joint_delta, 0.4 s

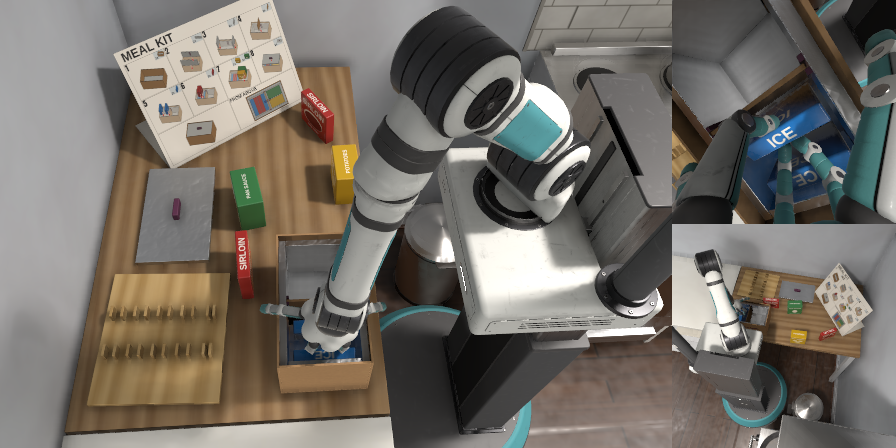R joints -31 36 133 -47 23 -14, 384 112 112, 7 -28 -96, 1 96 -28, 22, tips 0 -23 147, 111 -36 130, 10 14 146, -10 15 147, -111 -36 129. Torso joints 892. Base. Camera 421 544 1112, -6 -56 -83, -100 6 3

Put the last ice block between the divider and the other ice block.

R499499500502501498511t500494500i500500500m504506500r496505500l500501500 B500500500
